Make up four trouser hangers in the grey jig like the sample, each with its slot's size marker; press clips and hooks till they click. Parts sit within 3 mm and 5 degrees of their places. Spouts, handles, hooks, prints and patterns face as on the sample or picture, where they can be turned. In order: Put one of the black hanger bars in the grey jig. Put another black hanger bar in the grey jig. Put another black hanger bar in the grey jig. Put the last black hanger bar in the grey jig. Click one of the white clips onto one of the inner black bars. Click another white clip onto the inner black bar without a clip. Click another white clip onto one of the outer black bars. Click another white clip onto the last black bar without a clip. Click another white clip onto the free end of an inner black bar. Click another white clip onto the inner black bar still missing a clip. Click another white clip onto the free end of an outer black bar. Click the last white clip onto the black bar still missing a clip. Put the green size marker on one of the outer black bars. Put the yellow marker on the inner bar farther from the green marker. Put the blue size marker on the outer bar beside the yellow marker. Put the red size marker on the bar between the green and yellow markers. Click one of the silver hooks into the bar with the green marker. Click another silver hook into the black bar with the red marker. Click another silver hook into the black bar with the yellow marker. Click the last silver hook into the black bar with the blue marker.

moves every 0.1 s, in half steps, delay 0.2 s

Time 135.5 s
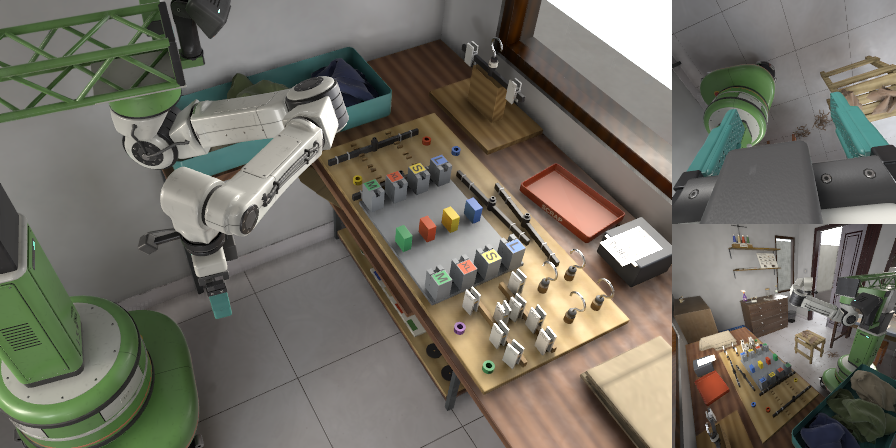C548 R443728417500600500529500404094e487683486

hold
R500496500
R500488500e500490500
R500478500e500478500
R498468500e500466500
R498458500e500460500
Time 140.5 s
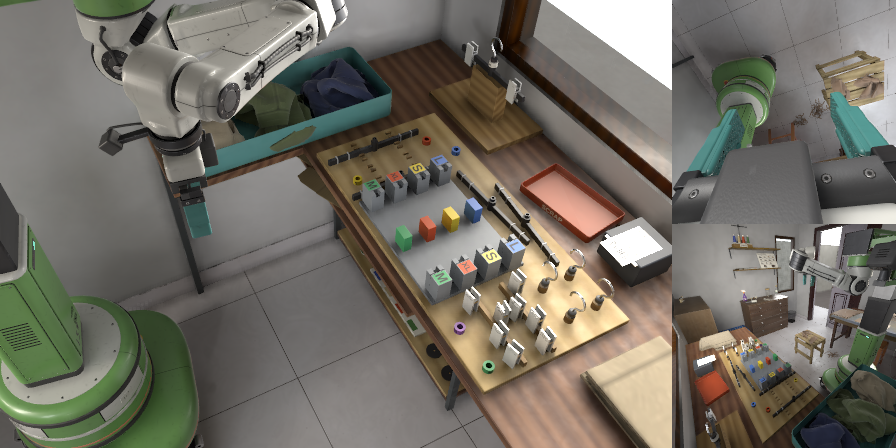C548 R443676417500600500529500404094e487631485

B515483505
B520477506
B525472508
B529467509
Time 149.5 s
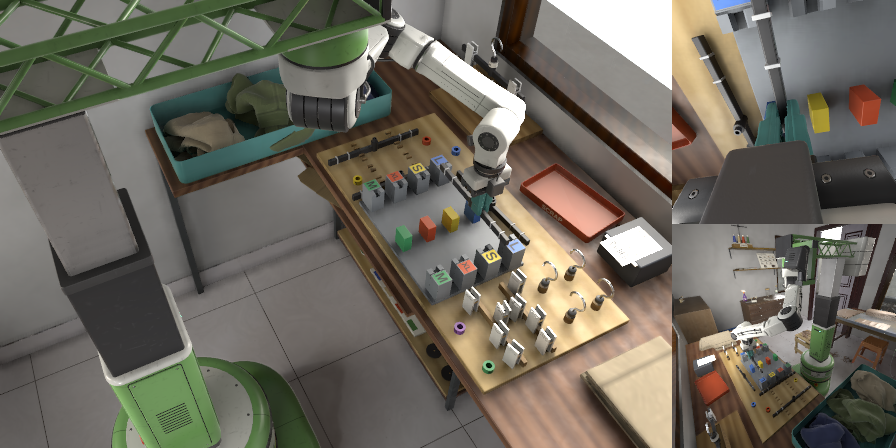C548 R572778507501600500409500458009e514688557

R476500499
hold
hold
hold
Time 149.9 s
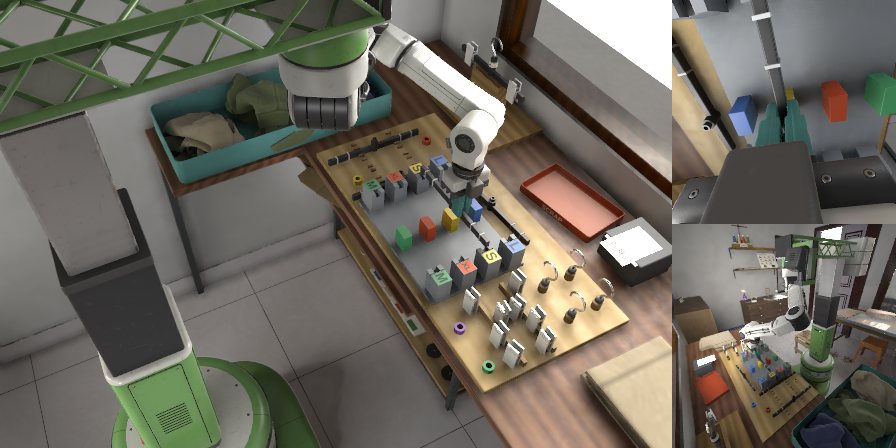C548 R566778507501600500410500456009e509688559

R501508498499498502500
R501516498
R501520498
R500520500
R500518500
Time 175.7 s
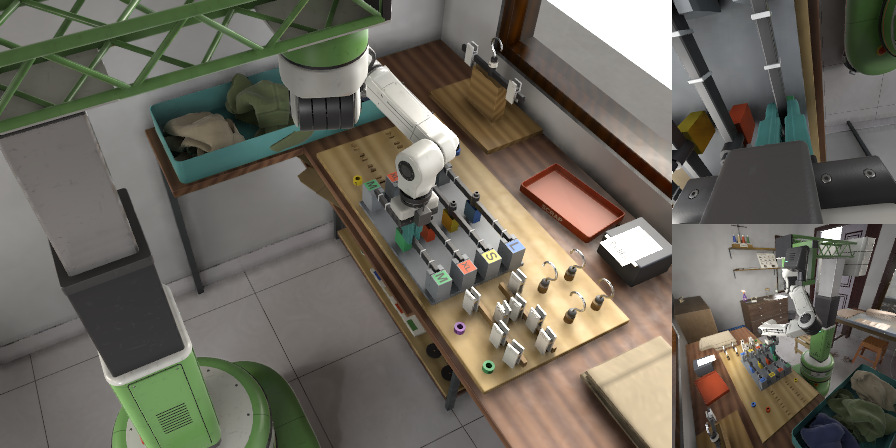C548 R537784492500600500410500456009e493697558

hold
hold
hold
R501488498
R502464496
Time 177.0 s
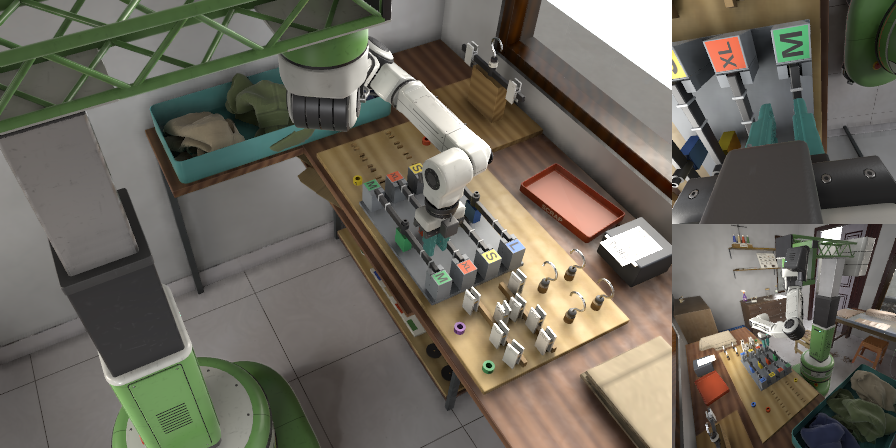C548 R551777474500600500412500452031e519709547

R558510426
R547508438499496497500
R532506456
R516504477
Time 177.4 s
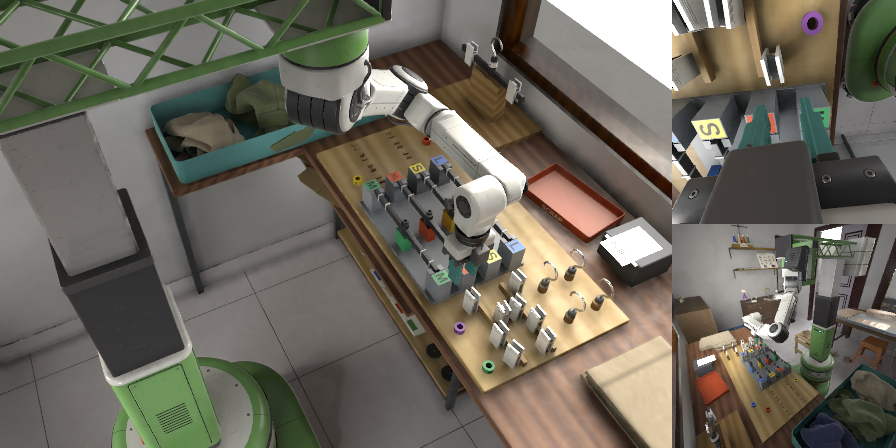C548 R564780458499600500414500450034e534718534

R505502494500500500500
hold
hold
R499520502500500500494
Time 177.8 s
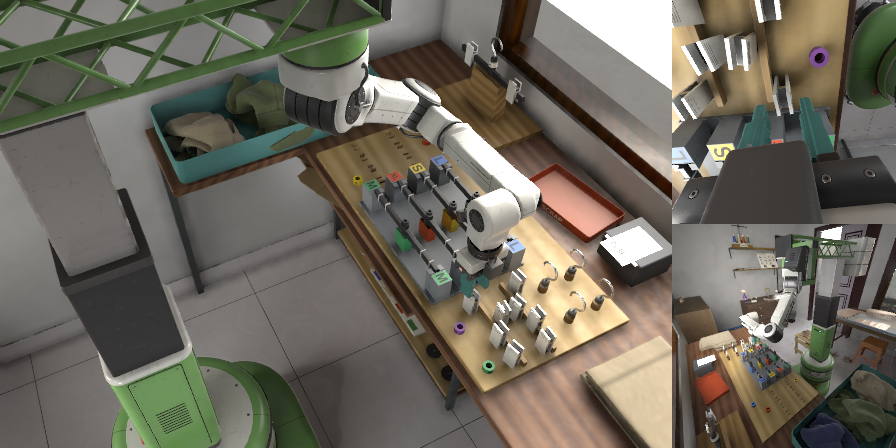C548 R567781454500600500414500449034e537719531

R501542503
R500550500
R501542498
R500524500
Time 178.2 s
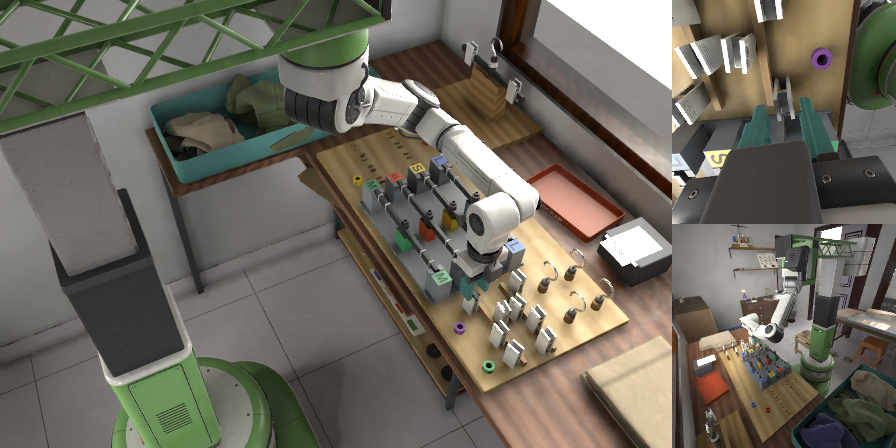C548 R567786454500600500414500449034e535721530

R500508500
hold
R500500500498498499472
hold
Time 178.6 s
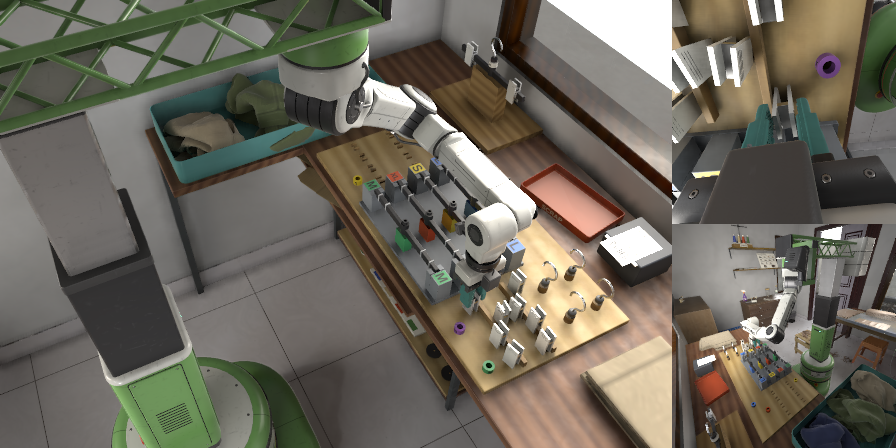C548 R567791454500600500414500449028e534722529

R500500500500500500500
hold
R500494500
R498466504
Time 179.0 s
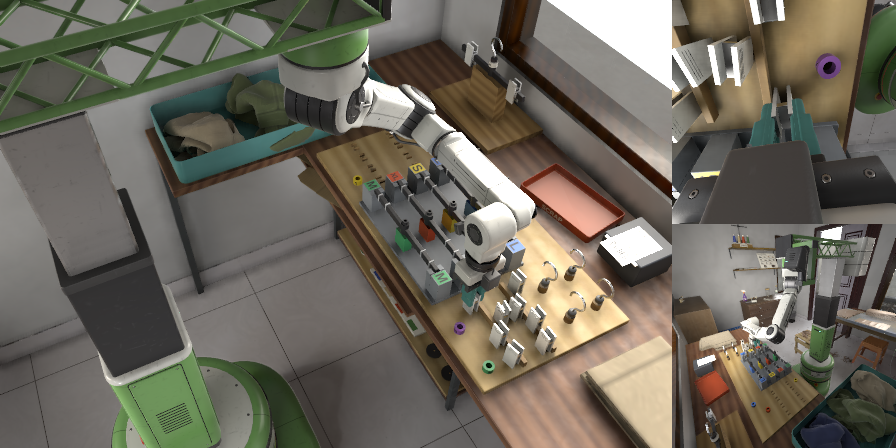C548 R567791454500600500414500448018e534722530

R497434507
R493408514
R489400528
R478418554500502500500
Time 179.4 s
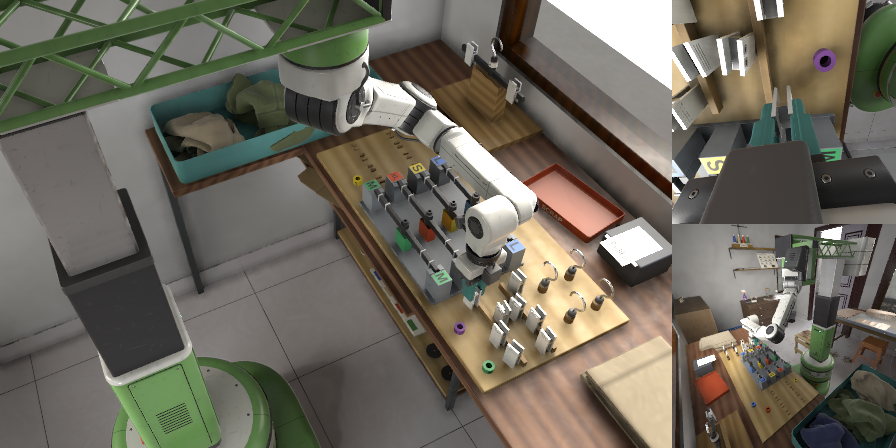C548 R567782455500600500414500448018e535718533

R469446578500504500500
R460470596e418448574
R458484602502504501500
R457490603
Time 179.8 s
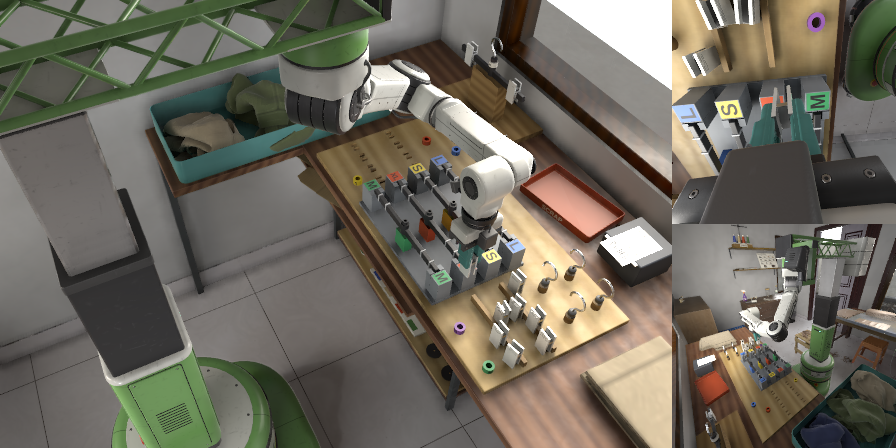C548 R562767468501600500414500450018e524708545

R458490606500504500500
R456490605
R456492605500504500500
R459496604
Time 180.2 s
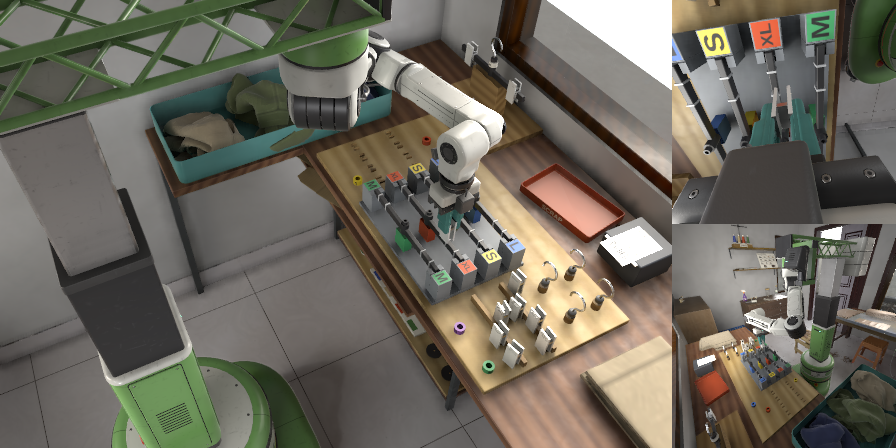C548 R553764490501600500412501452018e500697557

R459500604500504500500
R459512603
R460522601502504501500
R465526585
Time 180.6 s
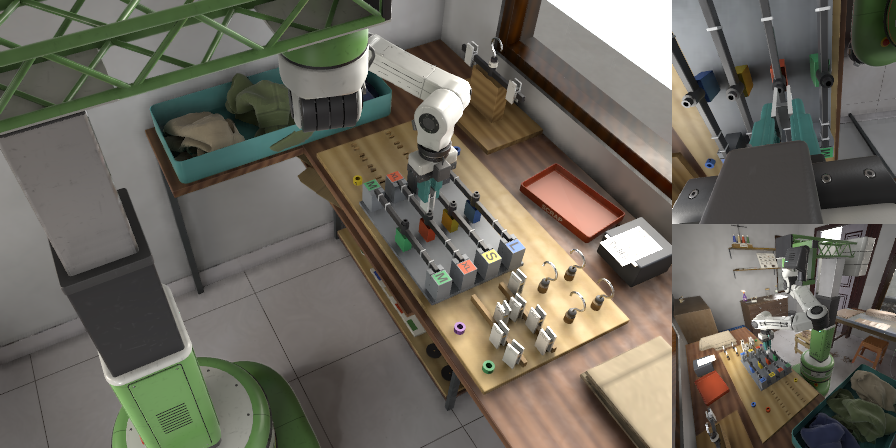C548 R544764511501600500411500454018e477685560

R473522565500502500500
R485512535
R494504513
hold
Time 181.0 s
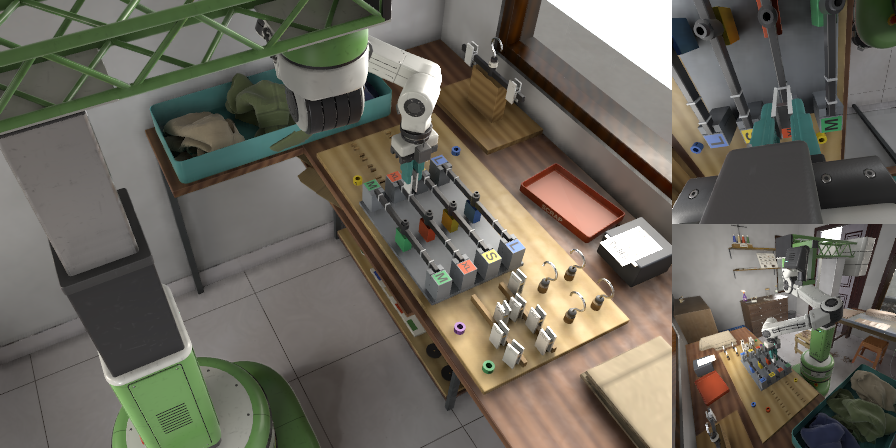C548 R537769528500600500410500456018e465682558

hold
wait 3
R501498498
hold
hold
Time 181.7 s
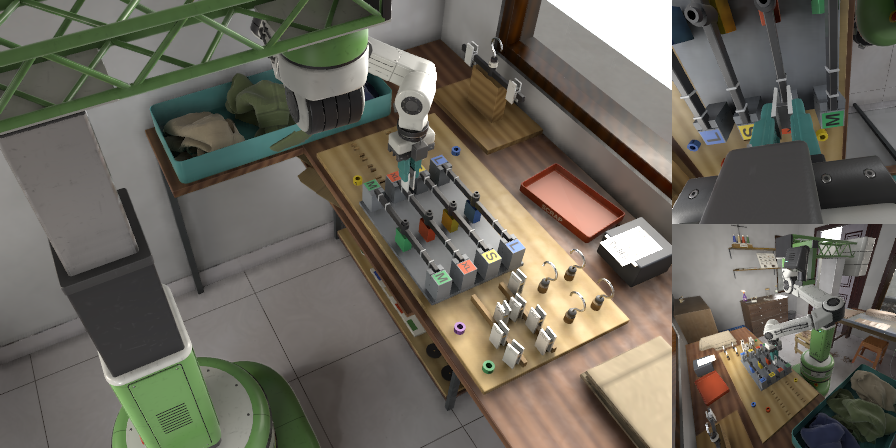C548 R537769528500600500410500456018e465682558

hold
R501506498
R503514499
R503520499
R500524500
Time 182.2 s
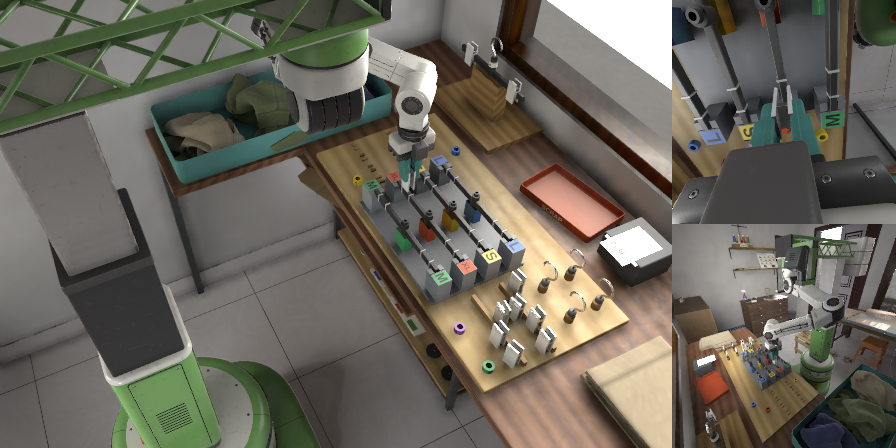C548 R537770528500600500410500456018e466683558

R500532500
R500538500
R500536500
R500530500
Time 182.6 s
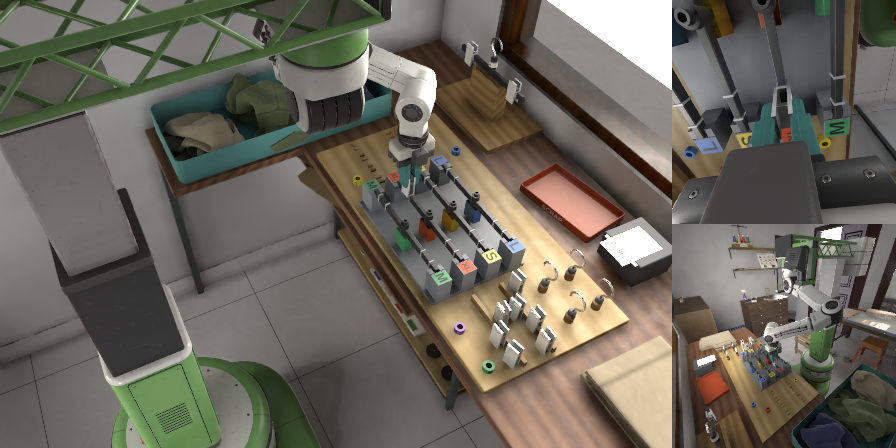C548 R537776528500600500410500456018e467687557

R498524499
R498520499
R500518500
R500522500
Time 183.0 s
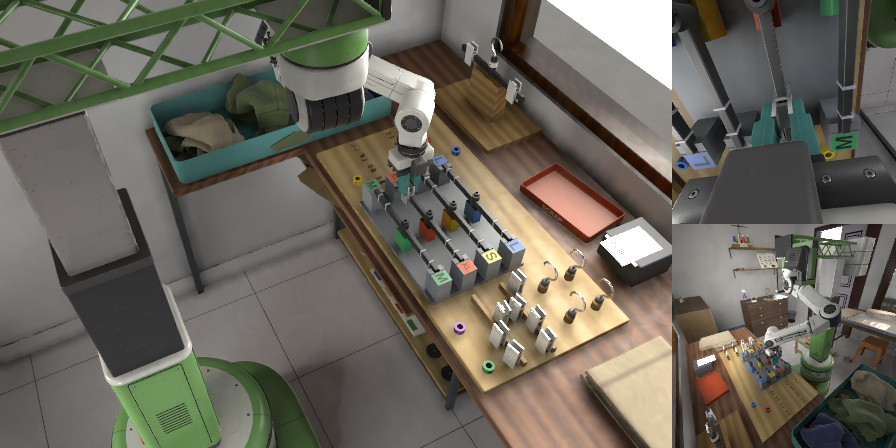C548 R537782528500600500410500456018e467690556

R500524500
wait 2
R500512500
R500502500500500500510
R500500500
hold
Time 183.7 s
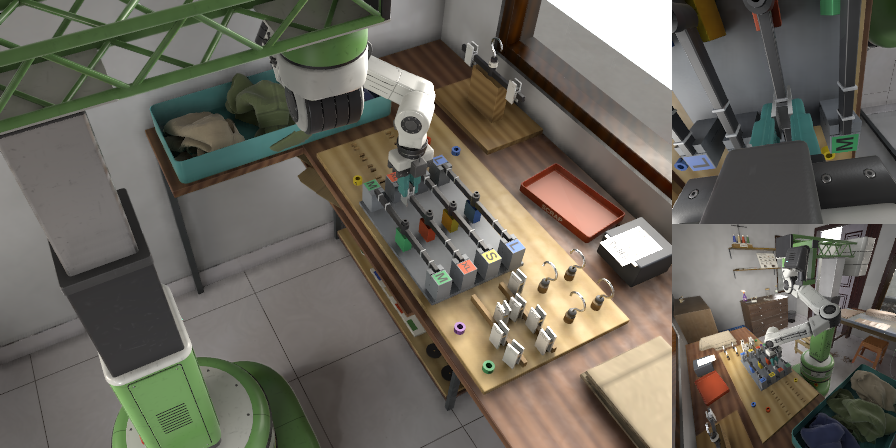C548 R537782528500600500410500456018e467690557

hold
R500494500
R500466500
R503438495
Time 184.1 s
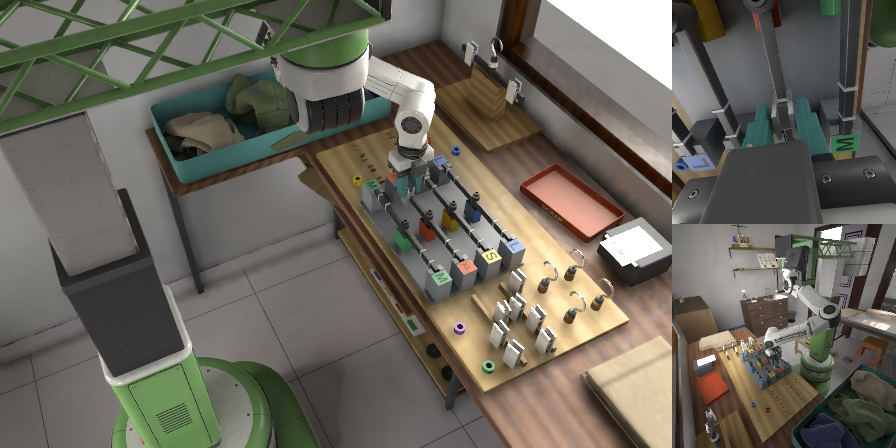C548 R537782528500600500410500456028e467690557

R518432477
R539444456e552484516
R559474437500498500500
R570502425500496500506
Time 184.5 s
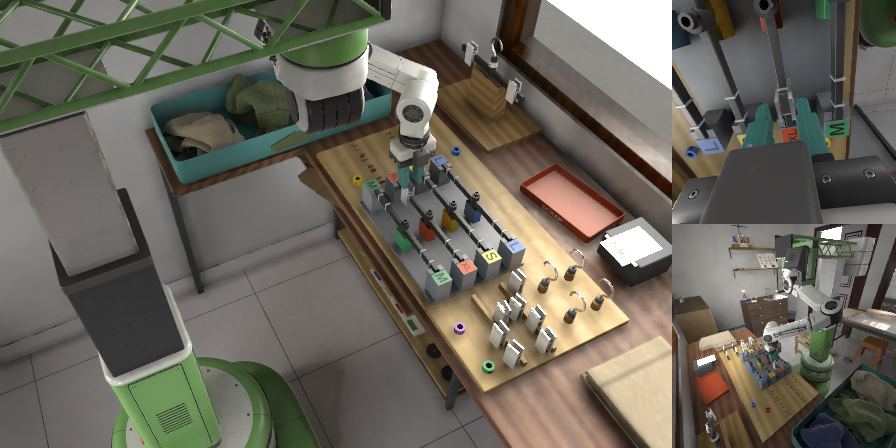C548 R540771525501600500410500456028e471684559

R573518418
R574518416500498500500
R574518416500496500500
R576518417
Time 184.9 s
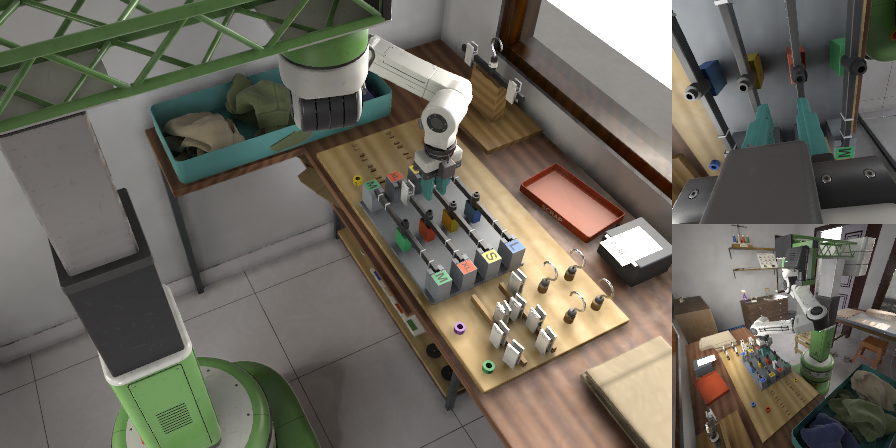C548 R554771509500600500411500454028e494694558

R575518418500498500500
R573518418500498500500
R573518418500496500500e604532450
R575518418
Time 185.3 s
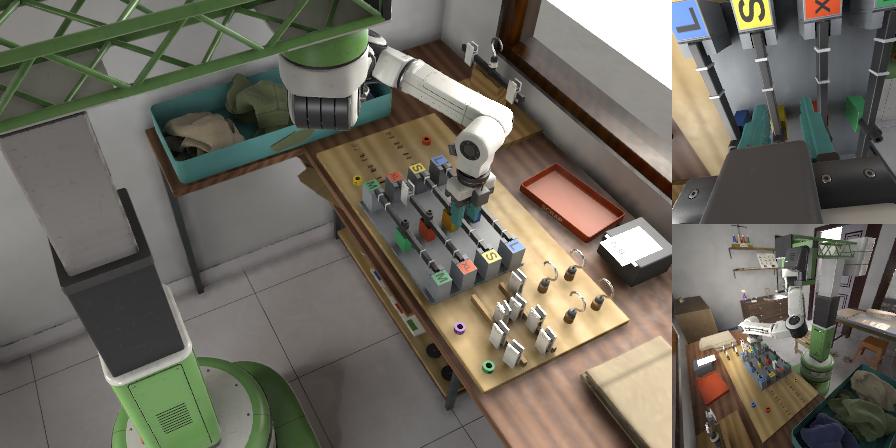C548 R570775492500600500412500452034e517704550

R575518418501496498500
R571518421
R562514432
R548510447498498499500
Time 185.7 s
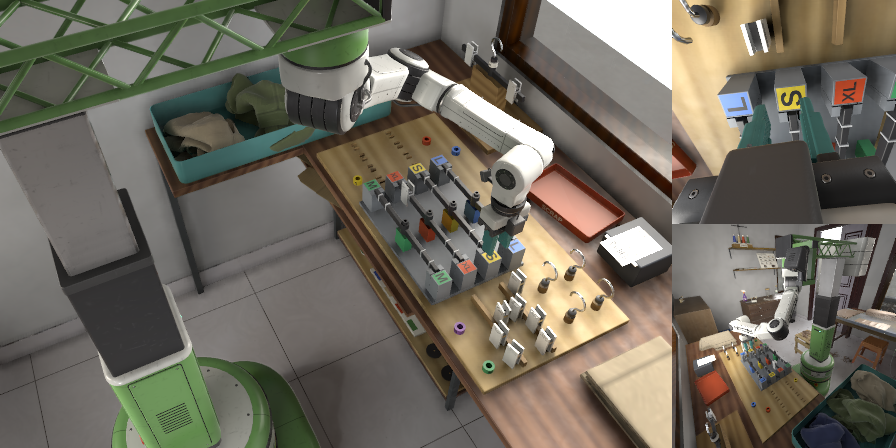C548 R585779475500600500414500450034e537710538

R526506470
R510502489
hold
hold
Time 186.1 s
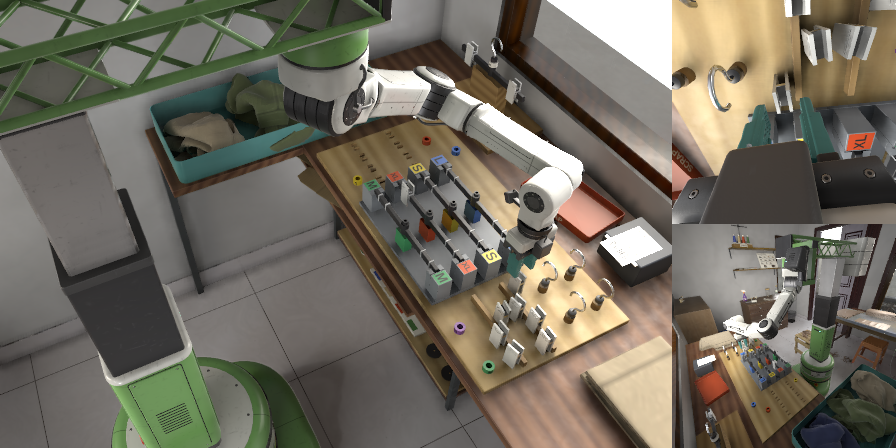C548 R594781466500600500414499449034e544712531

hold
hold
hold
R499500502
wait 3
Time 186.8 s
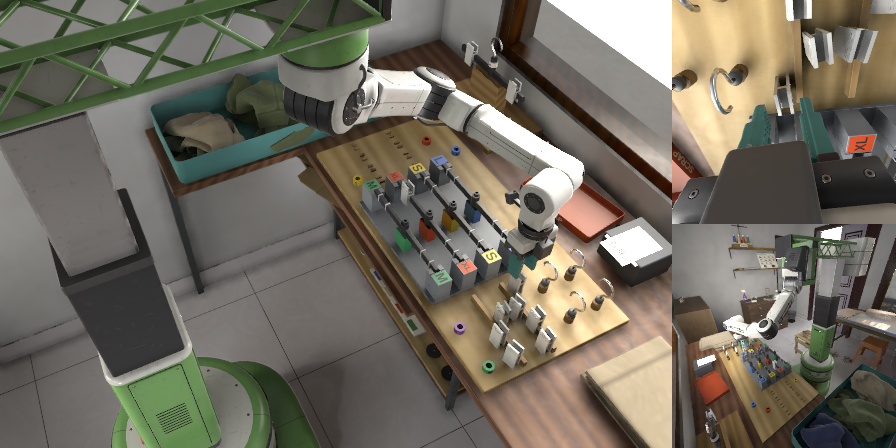C548 R594781466500600500414500449034e544711531

R497522501500500500494
R498544499e497514492
R500550500500498500500
R500540500
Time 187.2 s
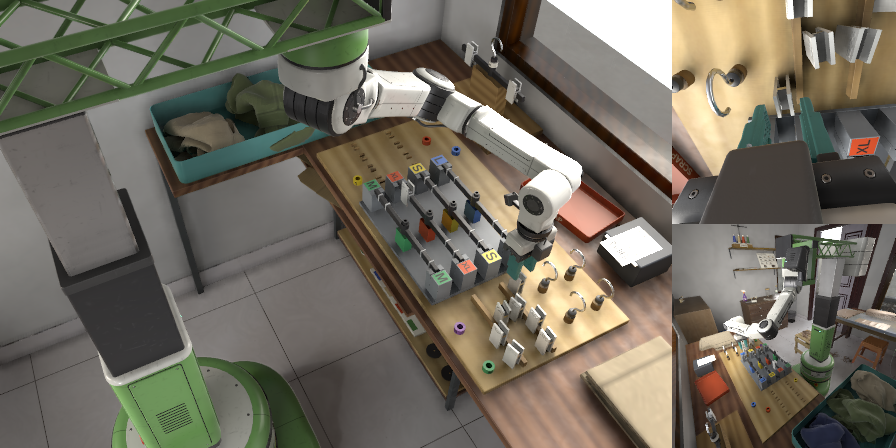C548 R593785466500600500414500449034e543713530

R500524500
R500510500
hold
R500498500501500498472
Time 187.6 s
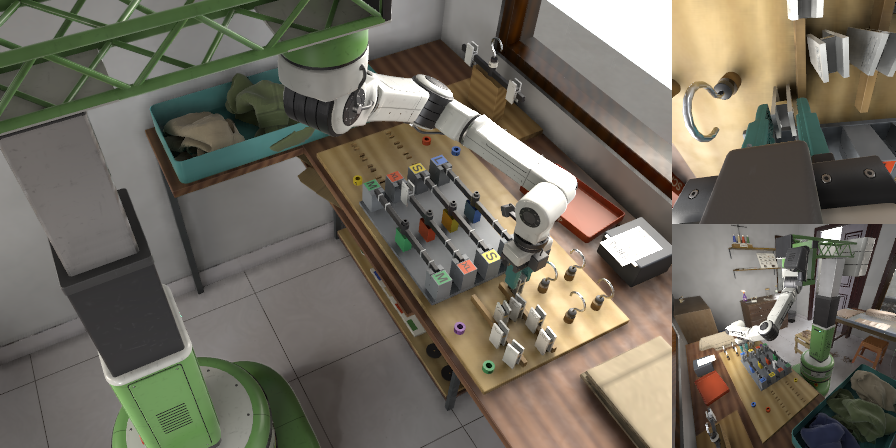C548 R594791466500600500414500448028e542715529

R500498500
hold
hold
R500494500
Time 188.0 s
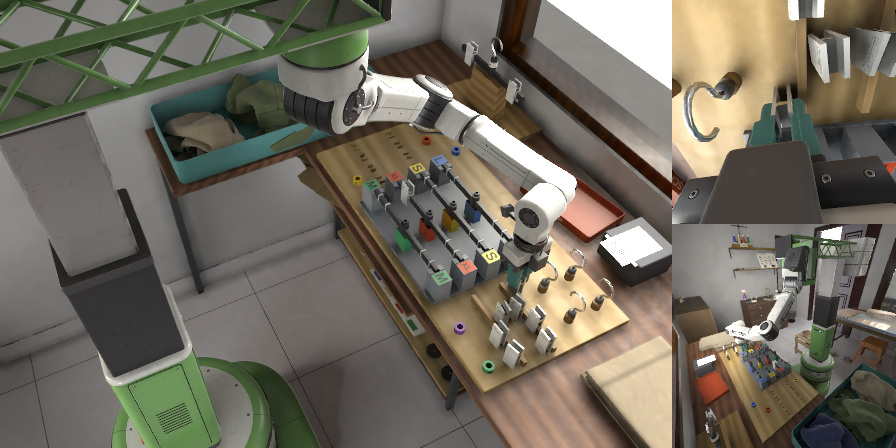C548 R594791466501600500414501448018e542715529

R499466502
R497434507
R489410519
R478404532501502503500e488452543
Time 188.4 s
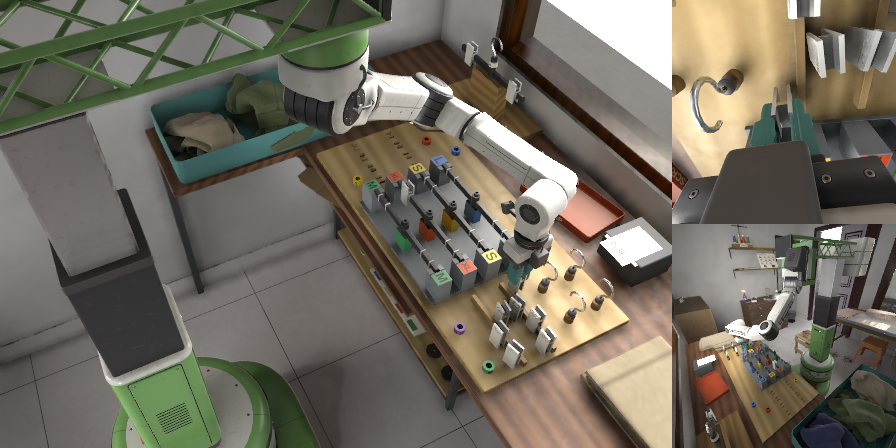C548 R593784467501600500414501448018e543713531

R468420553e470452552
R455446574499502502500e441462563
R446470589500504500500
R441482596500504500500
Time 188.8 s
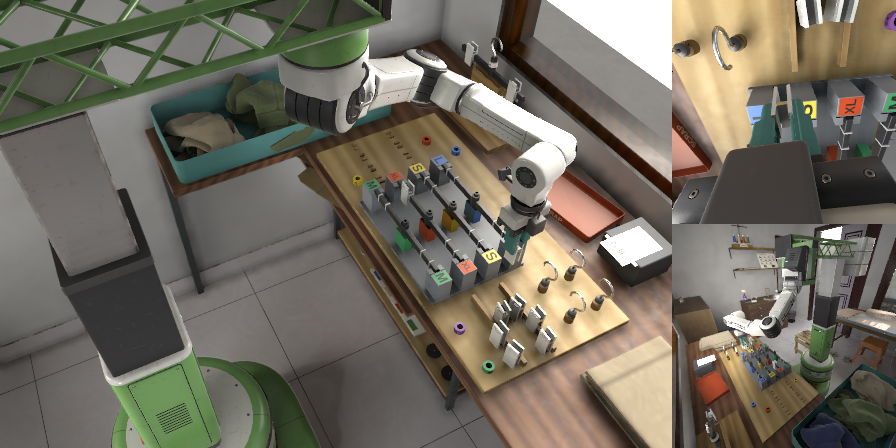C548 R587768477500600500414500449018e536704542

R441488596500504500500
R442490598
R442490597501504503500e399466540
R441492596501504503500e397462535
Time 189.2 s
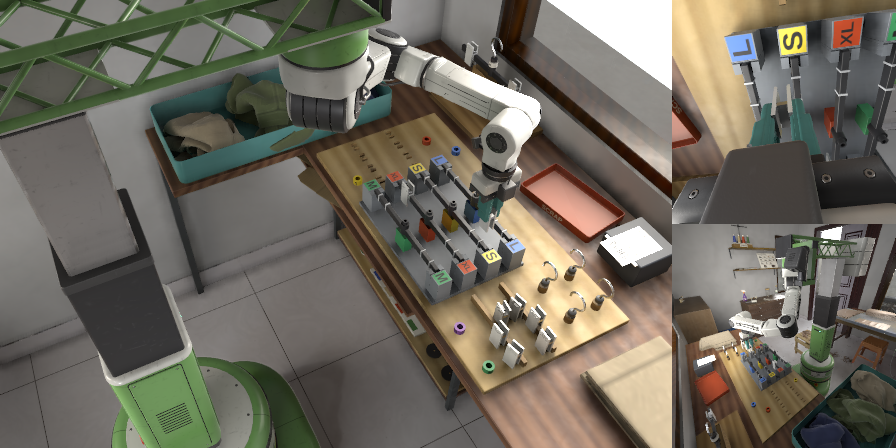C548 R575765497501600500413501452018e514699554

R442496597500504500500e395466525
R441500596500504500500e394470518
R442510597e401476508
R445522591500502500500e409482500
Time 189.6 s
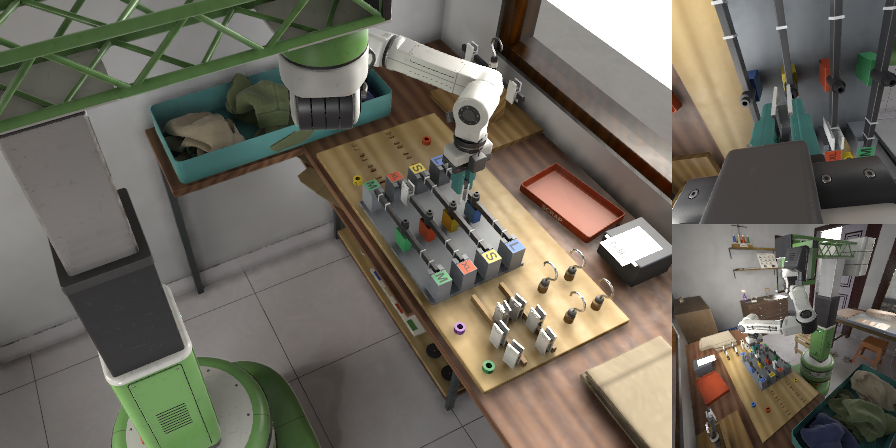C548 R562764517500600500411500454018e492692559

R453526579500502500500
R462522560
R479512534502502501500
hold
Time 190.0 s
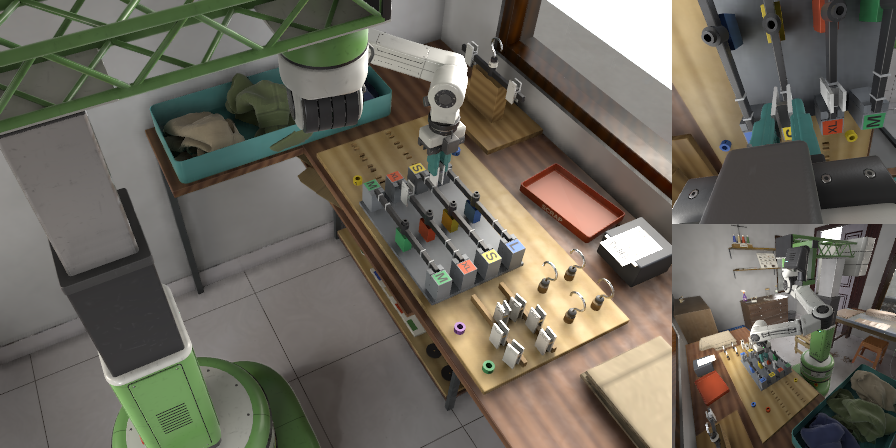C548 R552769534500600500410500456018e476689559

hold
hold
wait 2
R501500498
hold
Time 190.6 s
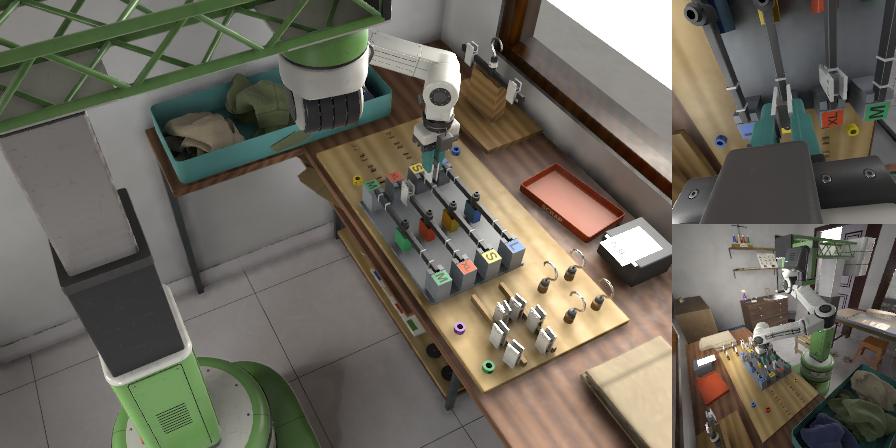C548 R552769535500600500410500456018e475689559

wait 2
R500506500498500499500
R500514500
R500520500
R501522498
R501530498
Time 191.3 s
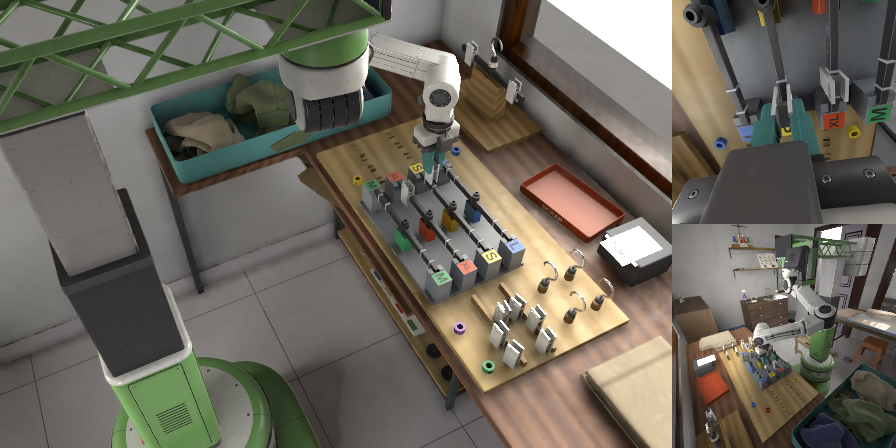C548 R552771535500600499410500456018e475691558

R500538500
R500538500
R498530499
R500522500
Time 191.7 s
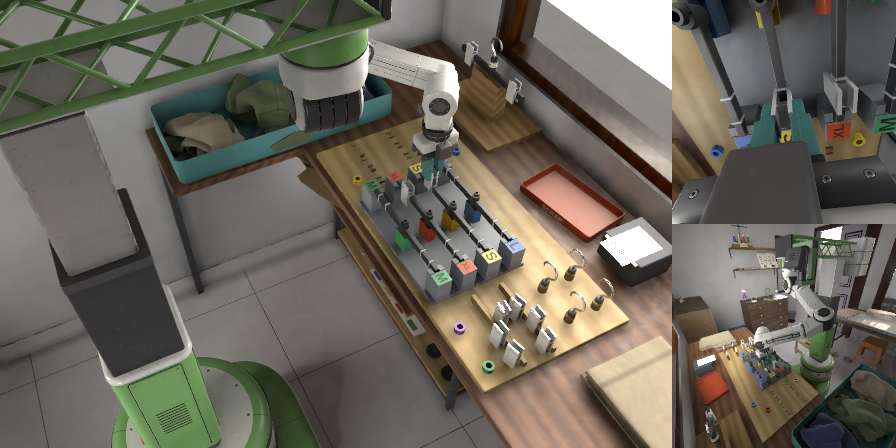C548 R552778535500600499410500456018e476695557

R500518500
R500518500
R500524500
R498526499
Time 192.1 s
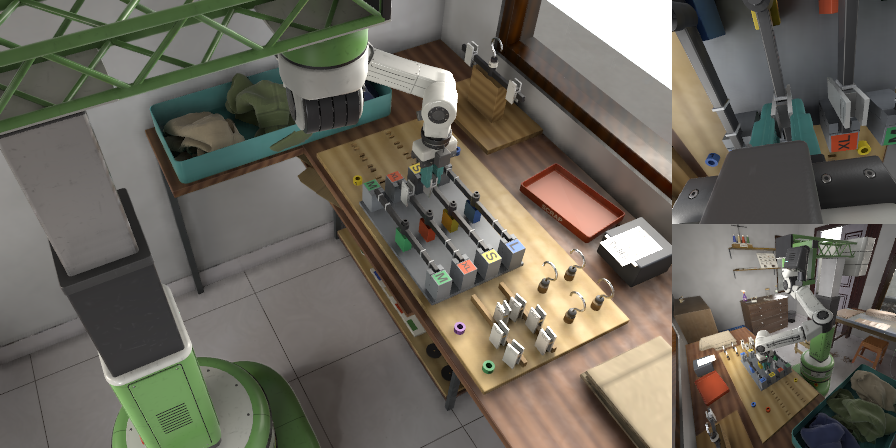C548 R552782535500600500410500456018e476696556

hold
hold
R500512500
R498502499498500499510
R498500499
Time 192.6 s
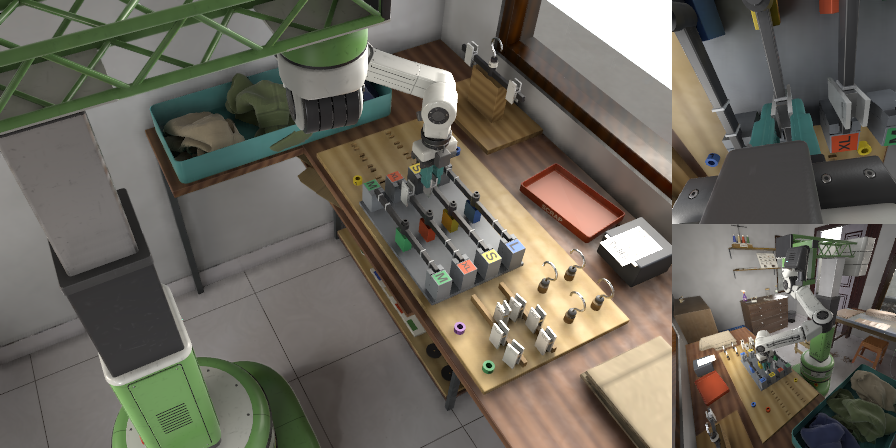C548 R552782535500600500410500456018e476697556

hold
hold
R500494500
R500466500
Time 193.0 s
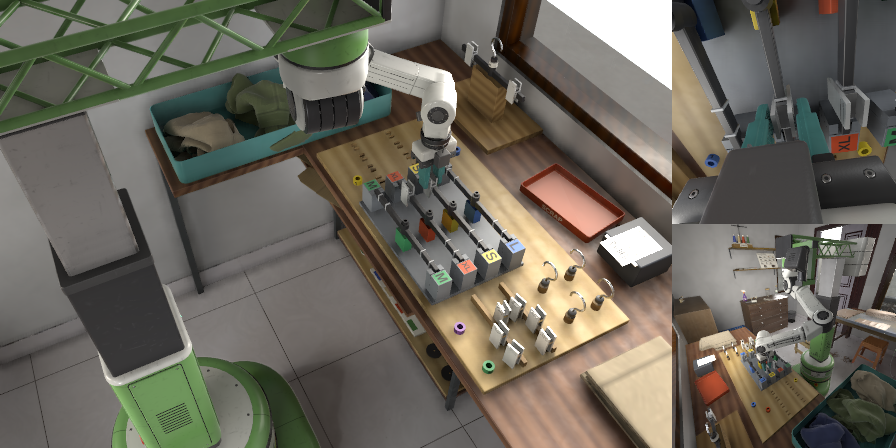C548 R552782535501600499410500456028e476697556

R503438495
R507432472
R513444444
R522472417e550502506
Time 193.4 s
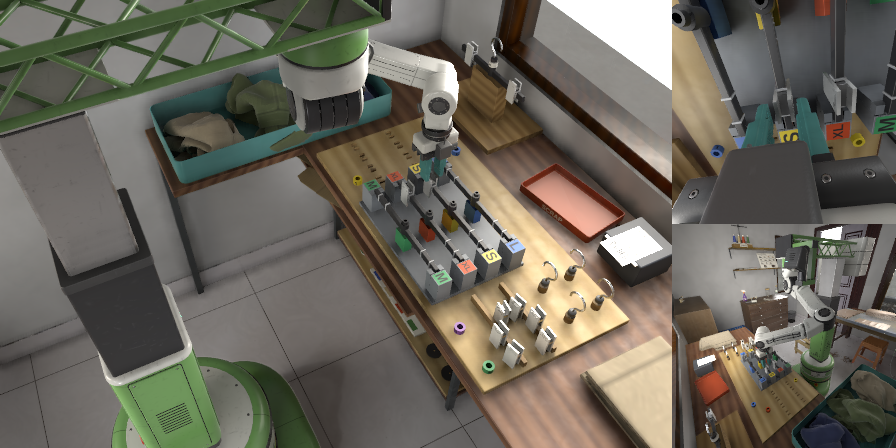C548 R552772533501600499410500456028e476692558

R525498401502500501506e571522501
R527514393e579540492
R527514393e582544486
R527514393e586544479
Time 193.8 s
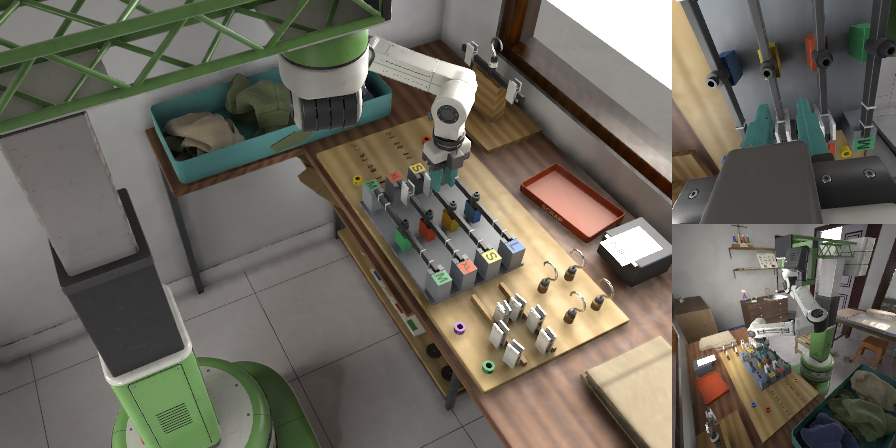C548 R557770514501600500410500456028e488696558

R527514393e589546472
R527514393499498502500
R527514393
R529514394
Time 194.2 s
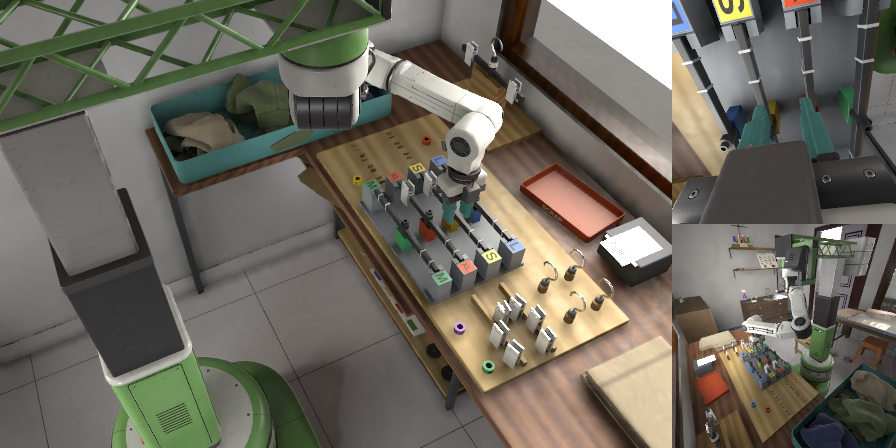C548 R563773492500600500410500456034e507705552

R527514393
R527514393
R527514393
R527514393
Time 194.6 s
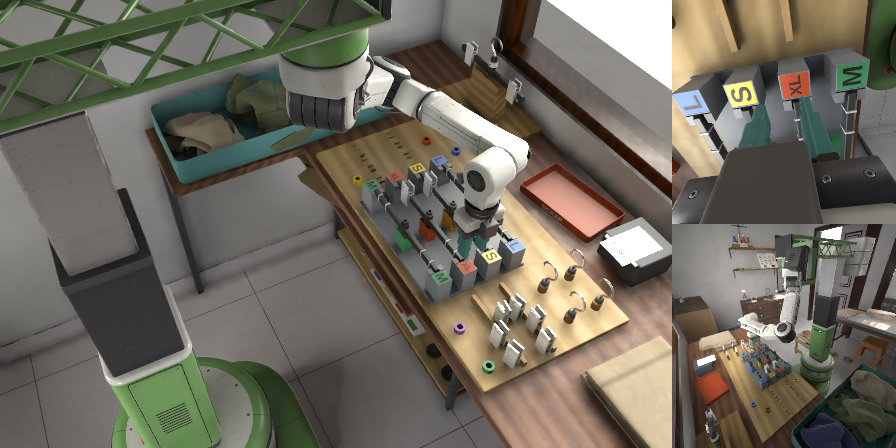C548 R569776469500600500411500455034e526715540

R527512393
R527512393
R527514398
R522512413
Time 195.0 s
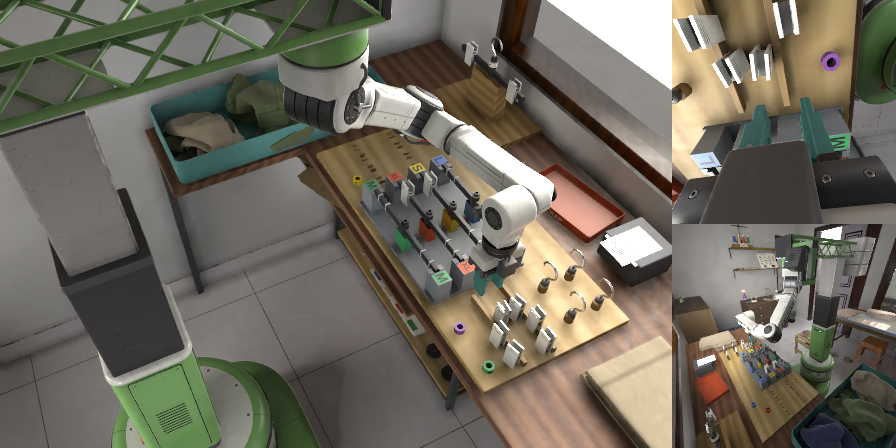C548 R575778447499600500411499455034e541722523

R517508433e540506444
R509504462
R504502487
hold
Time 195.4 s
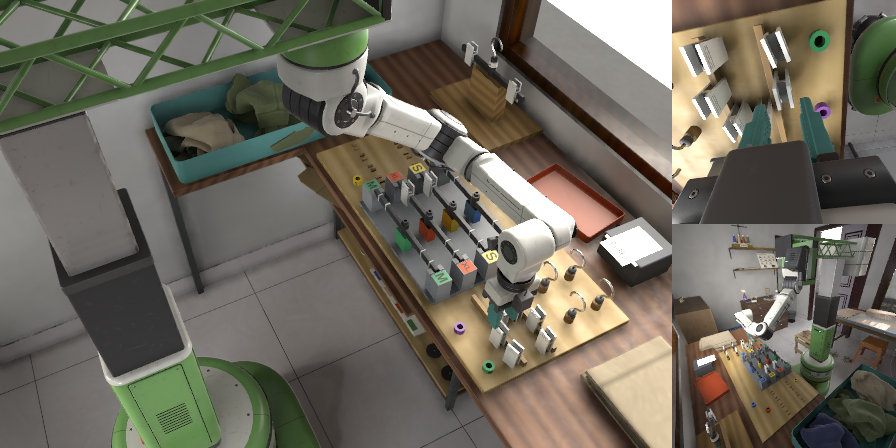C548 R578781433500600500411500455034e550725511

hold
R502522501501498498494
R502544501501496498500
R500550500500496500500
R500540500500496500500
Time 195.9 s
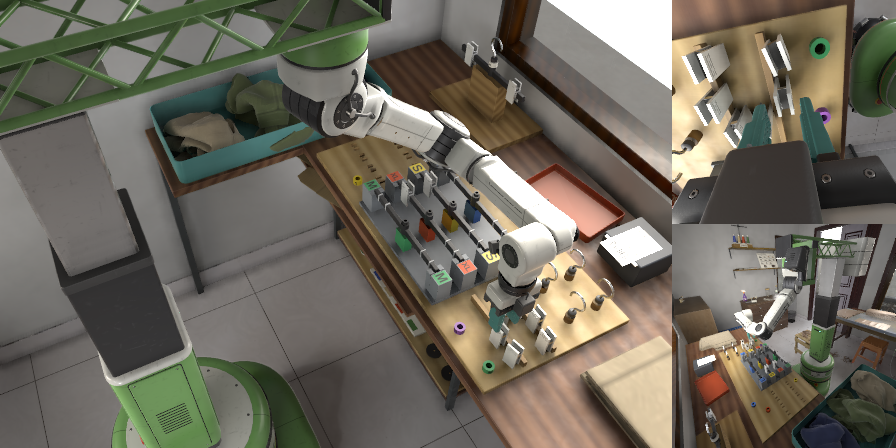C548 R579784432501600500411500454034e549726510

R500524500
hold
hold
R500500500500500500472
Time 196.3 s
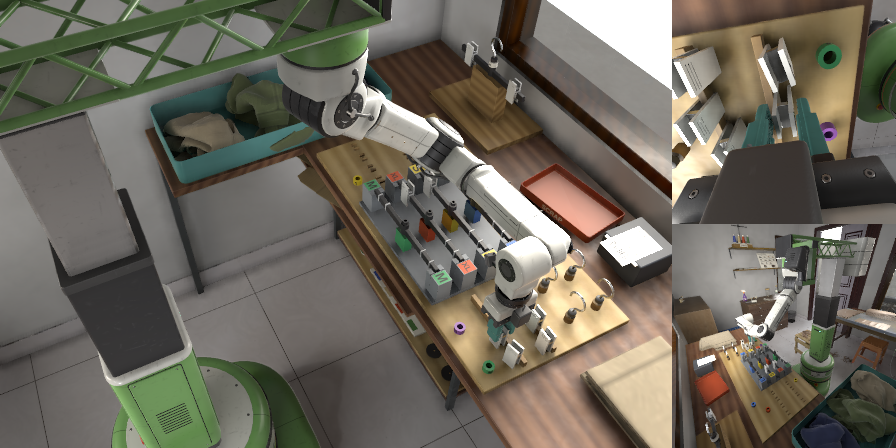C548 R579791433500600500412500453028e547728509

hold
hold
hold
R500494500
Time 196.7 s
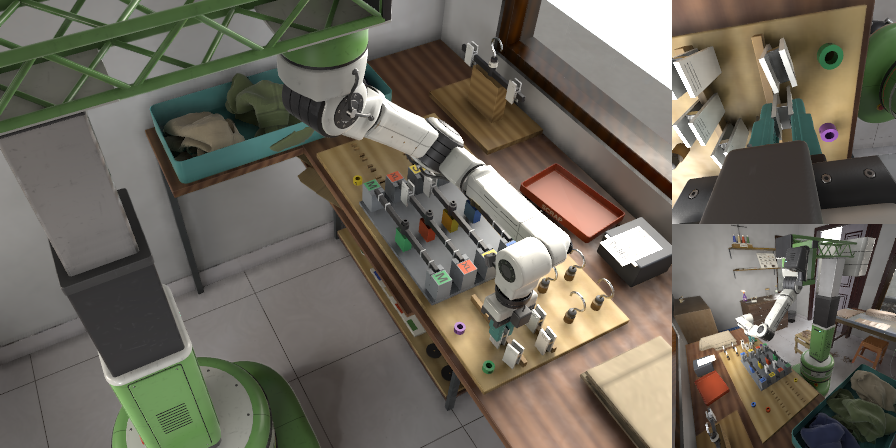C548 R579791433500600500412500452018e547728509

R497468501
R495440506
R481430531
R464438556
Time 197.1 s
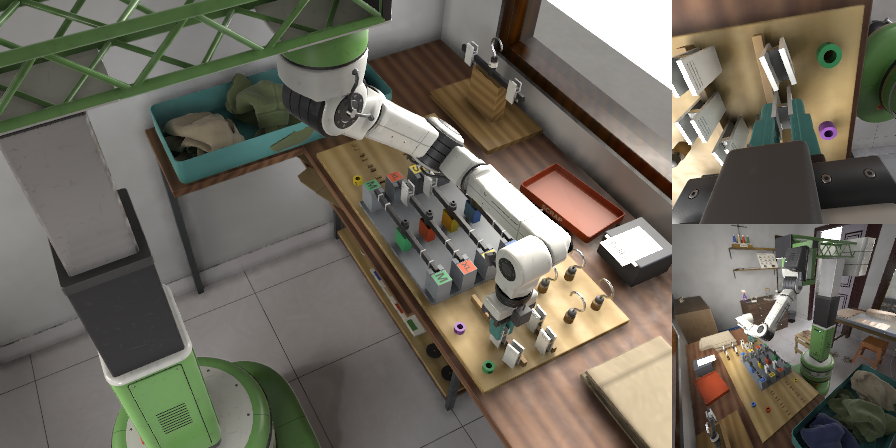C548 R578787433501600500412500452018e548727510

R452452577e458476578
R446462585500502500500
R444468588
R441472589
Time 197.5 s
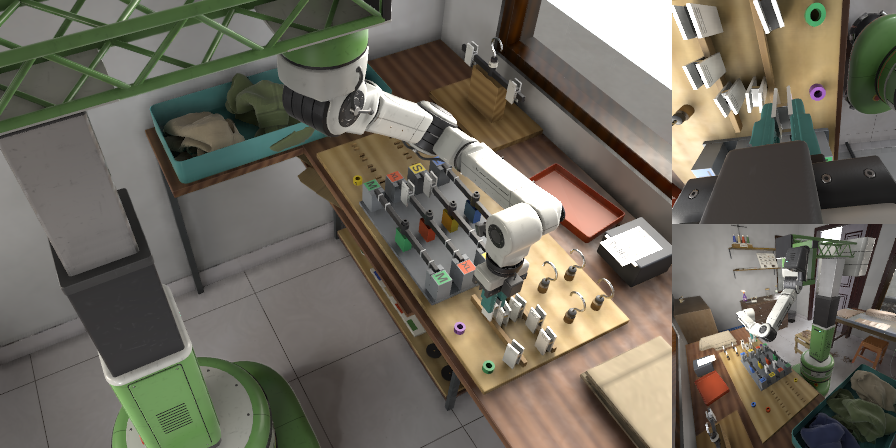C548 R571775445501600500412501452018e540722525

R443476590501502503500
R442480592
R442482592
R441484591
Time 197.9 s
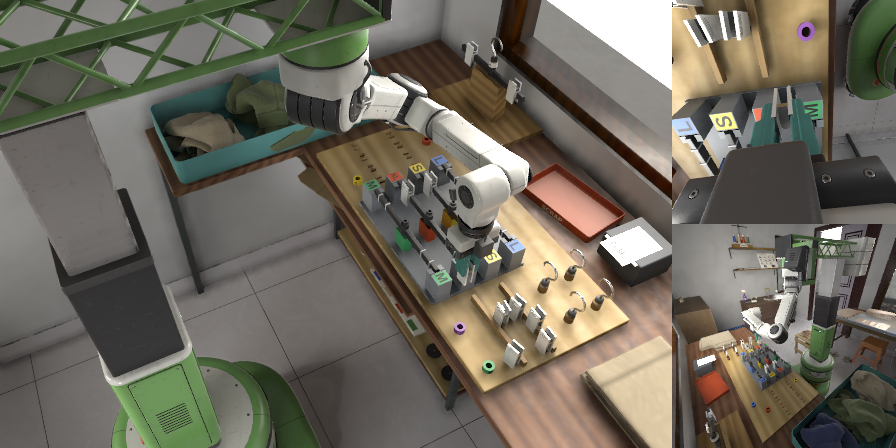C548 R559769464501600500411501454018e523715541

R441484591
R441484591500502500500
R443484590
R443486590
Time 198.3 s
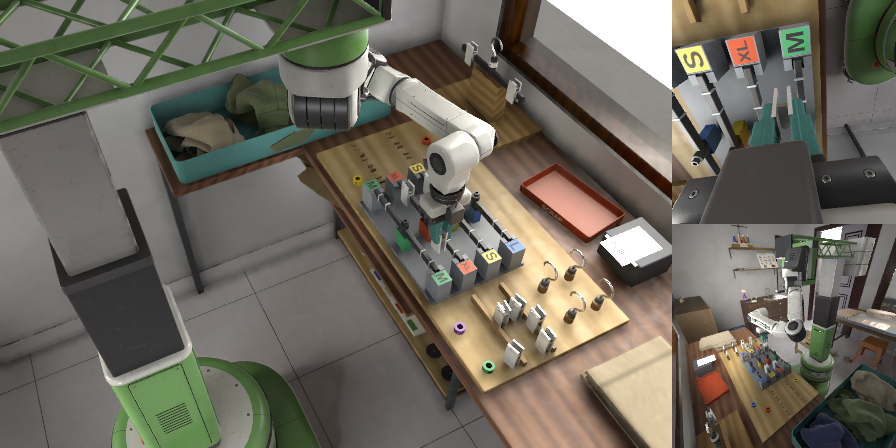C548 R547766483501600500411500454018e499704554

R442492592
R442502592
R443514590502502501500
R446524585
